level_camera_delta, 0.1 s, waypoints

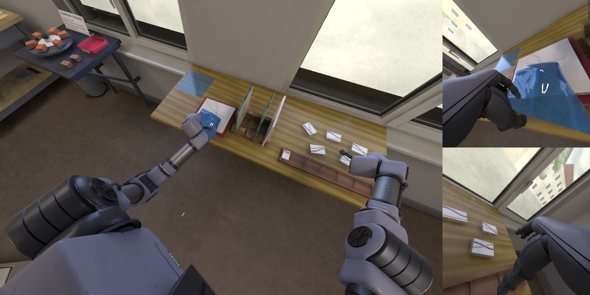R 652 647 213, 36 93 -1, 85 -32 41, 96, tips 15 -12 123, 26 105 124, 5 106 125, -16 106 122, -40 102 103. L -130 729 476, -2 100 9, 11 9 -99, 21, tips 15 -21 125, 23 -71 126, 5 -43 74, -11 -40 66, -27 -37 59. Base. Camera 797, 0 91 42, 100 0 0

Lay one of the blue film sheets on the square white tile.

R500499500 L502496488525504497495t501497500i500503499m500500498r500500500l500500499 B499500500
